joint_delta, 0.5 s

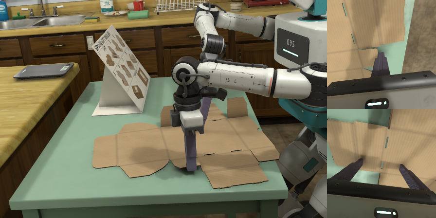R joints 107 13 -101 95 -90 80 -94, 484 -8 17, 26 -2 -96, 8 100 0, 127. L joints 94 36 -85 63 89 -98 22, 585 296 26, 1 1 -100, 7 100 1, 0. Torso joints 197. Base. Camera 803 1156 557, -16 -91 -38, -97 21 -8

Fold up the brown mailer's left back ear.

R488498491496493490501501 L524466529485525467523501 T499 B500500500
